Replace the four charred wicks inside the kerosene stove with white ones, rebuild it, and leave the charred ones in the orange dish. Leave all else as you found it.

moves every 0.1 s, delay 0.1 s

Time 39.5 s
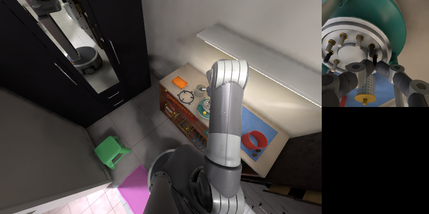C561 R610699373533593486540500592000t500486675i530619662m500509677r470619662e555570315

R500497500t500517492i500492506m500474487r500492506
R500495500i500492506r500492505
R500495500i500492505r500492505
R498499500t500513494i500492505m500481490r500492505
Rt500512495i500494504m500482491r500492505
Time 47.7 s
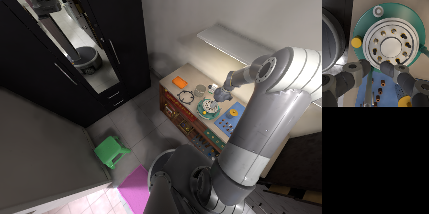C561 R602690356500600500565500576013t500481676i530625657m500517678r470625657e571548296

R501531499e505516515
R500520500501500500500e504511509
R500511500
R500505500
hold
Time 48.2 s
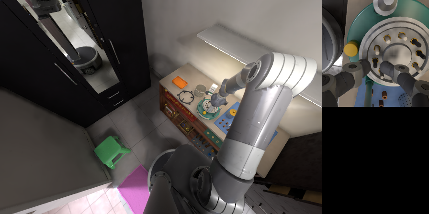C561 R602700355500600500565500576013t500481676i530625657m500517678r470625657e573554300

R500499500
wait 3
Rt500504500m500494500
hold
Rt500504500
Rt500504500m500494499
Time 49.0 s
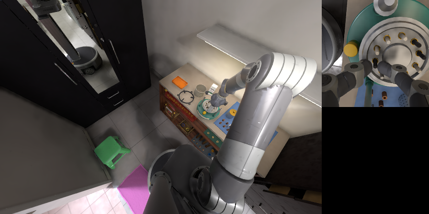C561 R602700355500600500565500576006t500484676i530625657m500513679r470625657e573554300

Rt500504500m500499499
Rt500503499m500493497r500499501
Rt500510496i500496503m500482492r500494505
Rt500516492i500492506m500472486r500493506
Rt500517491i500493506m500472485r500492506
R500498500t500518491i500492506m500472485r500492506
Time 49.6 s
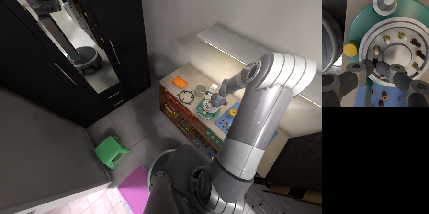C561 R602700355500600500565500576000t500486675i530618662m500510678r470618662e573554300

R500496500i500492506r500492506
R500495500t500517492i500492506r500492505
R500495500i500492505r500492505
Ri500492505r500492505
Rr500492505
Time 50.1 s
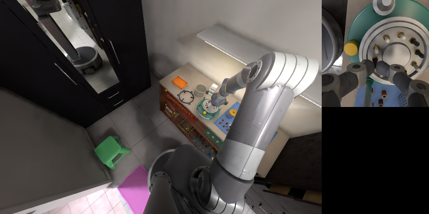C561 R602698355500600500565500576000t500487675i530606671m500510678r470606671e573553300

R500498500i500494503r500492505
hold
R500497499i500495502r500496502
R500496499i500495502r500499500
R500495500
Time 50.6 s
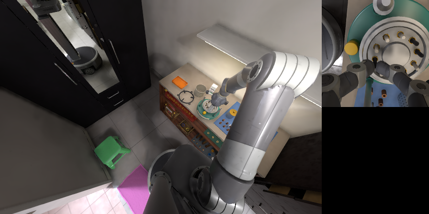C561 R602698355500600500565500576000t500487675i530598675m500510678r470597676e573552299

R499495500i500497502r500499500
R499495500r500497501
R500495500
R500495500
R500494500
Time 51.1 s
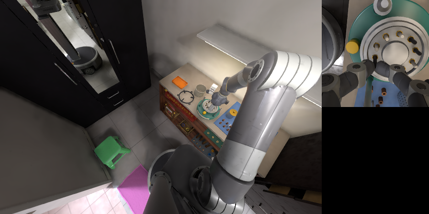C561 R602696355500600500565500576000t500487675i530595677m500510678r470595676e572551298

R500494499
R500495499
R500495500
R500495500
R499495500
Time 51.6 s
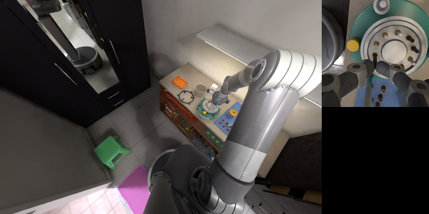C561 R602693355500600500565500576000t500487675i530595677m500510678r470595676e572550297

R499495500
R500494500
R500494500
R500493499
R500491499
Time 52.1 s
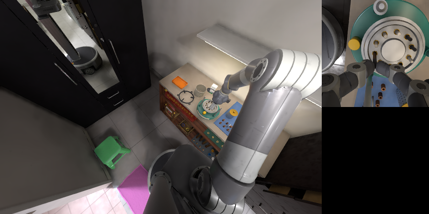C561 R602690355500600500565500576000t500487675i530595677m500510678r470595676e571548296

R500492500
R500497500
hold
hold
hold
R500492500
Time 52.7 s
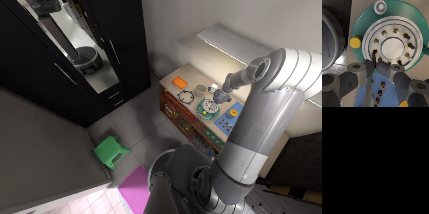C561 R602688355500600500565500576000t500487675i530595677m500510678r470595676e571547295

R500482501
R498469504501501502500
R496461509503503504500
R492462519505504505500
R487469528506505507500
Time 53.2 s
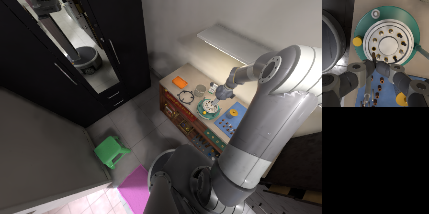C561 R601674359496600504567499574000t500487675i530595677m500510678r470595676e569541288

R482481537507506508500
R477493543508506508500
R475503544509506508500
R474509544509506508500
R475513543509506508500
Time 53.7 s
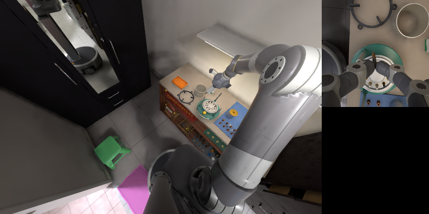C561 R589668381483597519575500566000t500487675i530595677m500510678r470595676e572546293

R474517543510506507500
R474520542510506507500
R474521541510506507500
R474523539510506506500
R475526538511506506500
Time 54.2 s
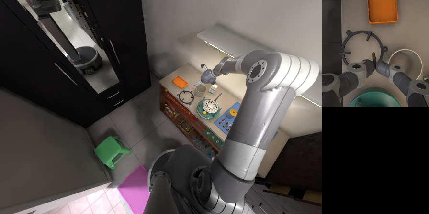C561 R573677405474589536582501558000t500487675i530595677m500510678r470595676e575558303

R475528538511506506500
R476529537511506506500
R475531536511506506500
R477534534511507505500
R480537531509506504500
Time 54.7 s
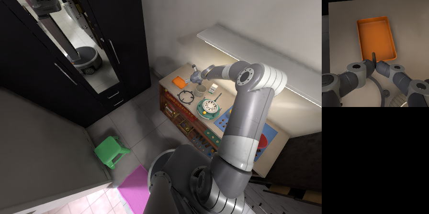C561 R559693426469577555587501549000t500487675i530595677m500510678r470595676e582578313

R483538527507504503500
R489537517505503502500
R495535507
R499526502
R500517500
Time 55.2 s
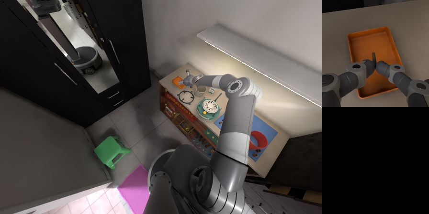C561 R552712436469571563590501544000t500487675i530595677m500510678r470595676e586599319

R500508499501500500500
R500502499
hold
hold
Rt500513494i500500499m500479490
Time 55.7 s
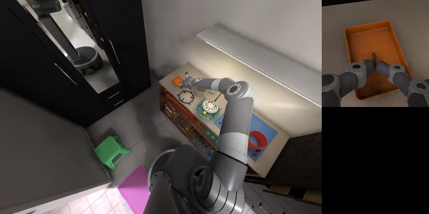C561 R553715436469571564590500544000t500487675i530595677m500510678r470595676e588601319

Rt500505498i500500499m500493497
R500499500t500499500i500501500m500501500
Rt500498500i500501500m500502500
Rt500496500m500502500
Rt500496500m500502500
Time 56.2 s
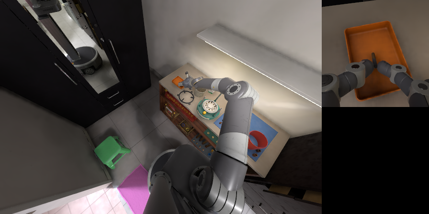C561 R552714436469571564590500544006t500484675i530595676m500513678r470595676e588601319

hold
Rt500499500i500512494m500503499r500512494
Rt500499500i500517491r500517491
Ri500516490m500502500r500517490
Ri500512492r500516489
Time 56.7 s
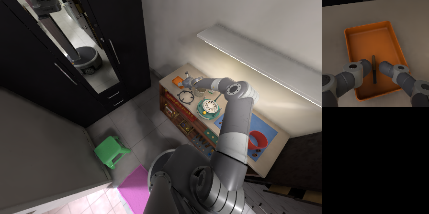C561 R552714436469571564590500544012t500482675i530612668m500516678r470610668e588601319

Ri500506495r500513490
R500499500i500507494r500510492
R500498500i500506495
R500497499i500506495
R501493499
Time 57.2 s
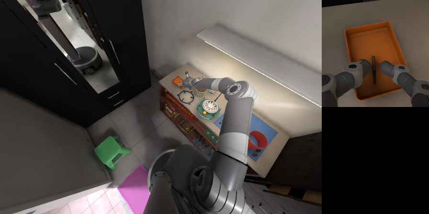C561 R552714436469571564590500544013t500481675i530615665m500517678r470624658e588600318

R503487497r500501499
R509478489498502499500i500505496
R517471481495504498500
R524468475492505497500i500505496
R528469471490506496500i500505496
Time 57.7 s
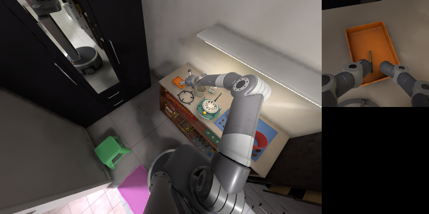C561 R559702429474575560592500539013t500481675i530618663m500517678r470624657e585583314

R531471469489508496500i500505496
R532472468488508496500i500505495
R533474467488508496500
R533476467488508496500
R534478466488508497500
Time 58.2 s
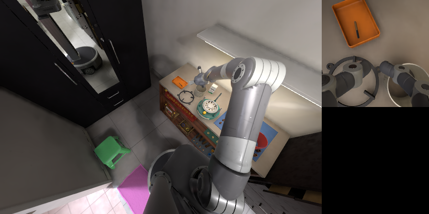C561 R577687411488588547597500525013t500481675i530624657m500517678r470625657e568560307

R534479465488508497500
R534482464487508497500
R533484463487508498500
R533488462487507498500
R534490461487507499500
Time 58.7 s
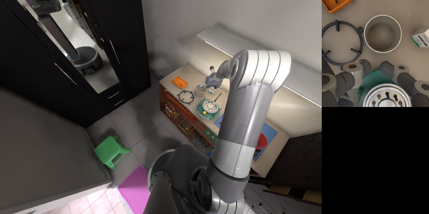C561 R596678390497596528600500510013t500481675i530625657m500517678r470625657e560552302

R532495460487508499500
R531500460487508499500
R529508460487508500500
R526517462488508500500
R519529470491506500500e504516514
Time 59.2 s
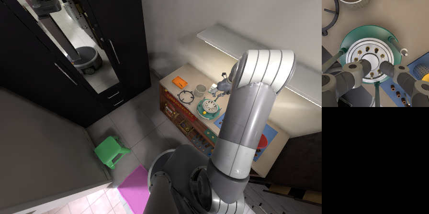C561 R612680368500600506600500494013t500481675i530625657m500517678r470625657e562552302

R511537480494503500500
R505538490496501500500
R502534497
R501524499
R500513500
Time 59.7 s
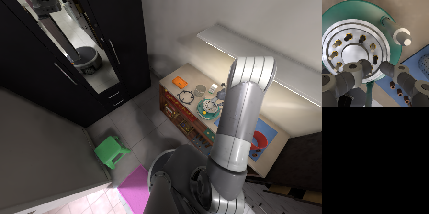C561 R616699362500600499600500491013t500481675i530625657m500517678r470625657e566563310

R500505500
hold
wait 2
Rt500504500m500495500
hold
Rm500495500
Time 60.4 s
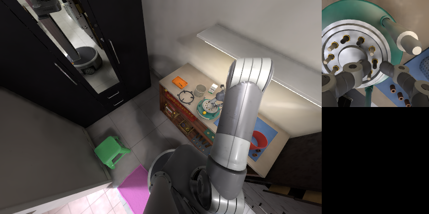C561 R616700362500600500600500492009t500483675i530625657m500515678r470625657e566564310

Rt500504501m500495500
Rt500499500m500495500
Rt500505498i500498502m500490496r500498502
Rt500512494i500495505m500480490r500493506
Rt500519491i500493506m500473484r500493506
R499499500i500492506m500474485r500492506
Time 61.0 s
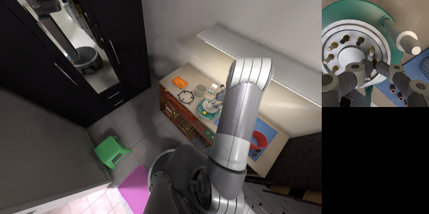C561 R616700362500600500600500492001t500485675i530621660m500509678r470619661e566564310

R499498500t500519492i500492506m500473486r500492506
R500496500t500518492i500492506r500492506
R500494500i500492505r500492505
R500494500i500492505m500473485r500492505
Ri500492505r500492505
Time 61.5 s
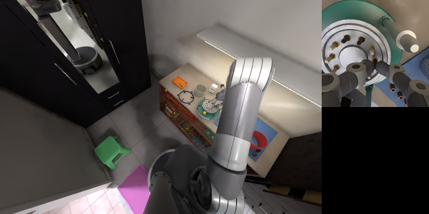C561 R616699362500600500600500492000t500486675i530608669m500510678r470607670e565563310

Ri500492505r500492505
Ri500492505r500493504
hold
R500498500
R500496500
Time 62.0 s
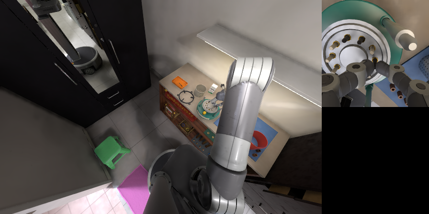C561 R616699362500600500600500492000t500486675i530598675m500510678r470599675e565563310

R500495500i500500499r500498500
R500494500
R500494500i500499500r500498501
R500494500i500497501r500498501
R500493499
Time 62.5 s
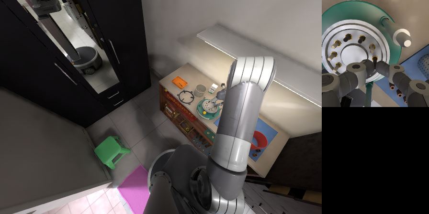C561 R616696363500600500600500492000t500486675i530597675m500510678r470596676e565561309

R500493499
R500494500
R500495500
R500494500
R500494500
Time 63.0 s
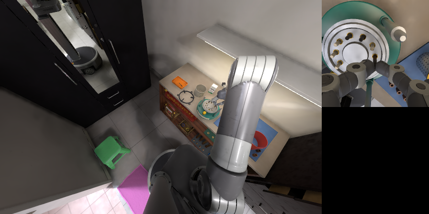C561 R616694362500600500600500492000t500486675i530595676m500510678r470595676e564560308

R499494500
R499494500
R500494499
R500494499
R500493500
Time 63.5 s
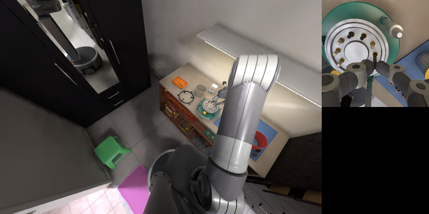C561 R616691363500600500600500491000t500486675i530595676m500510678r470595676e564558307

R500492500
R500493500
R500498499
hold
hold
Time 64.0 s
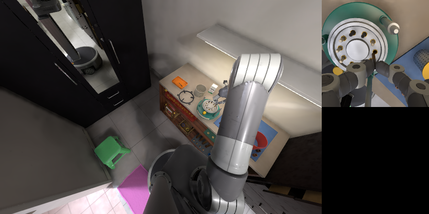C561 R616689362500600500600500492000t500486675i530595676m500510678r470595676e564557306

hold
R499491501
R496482504501501500500
R489474511502501500500
R481471518504501499500
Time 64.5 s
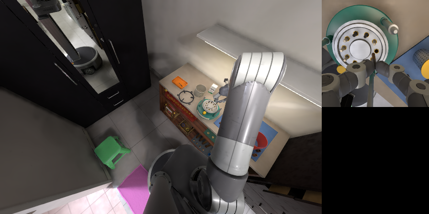C561 R613682365500600502600500491000t500486675i530595676m500510678r470595676e561554304

R473474526506502499500
R467479532508502499500
R464486536508502499500
R463492538508502499500
R463498538509502499500
